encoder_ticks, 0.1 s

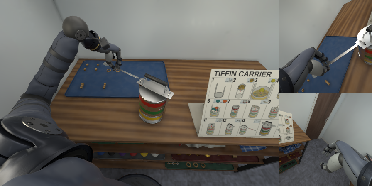R joints -43 48 113 129 86 -101 21, 208 -550 323, 35 -1 -94, 80 -52 30, 26, tips 15 26 124, 24 67 125, 6 67 125, -10 40 66, -21 39 59. L joints 23 58 8 122 66 -97 19, 465 367 200, 1 -4 -100, -99 13 -2, 4, tips 15 -37 124, 23 -57 126, 6 -56 126, -11 -42 56, -22 -42 51. Torso joints 623. Head 30 49. Camera 118 39 542, 57 33 -75, 50 -87 0
1561,2600,3339,3513,3025,895,2291,26,15,26,124,24,67,125,6,67,125,-10,40,66,-21,39,59,2312,2710,2144,3433,2795,946,2263,4,15,-37,124,23,-57,126,6,-56,126,-11,-42,56,-22,-42,51,623,2387,2601

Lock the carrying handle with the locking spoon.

1561,2599,3339,3513,3025,895,2291,26,15,25,124,24,66,125,6,67,126,-10,40,66,-21,39,59,2318,2708,2133,3448,2786,944,2276,0,15,-46,121,23,-53,124,6,-51,124,-11,-43,56,-21,-41,52,623,2387,2601
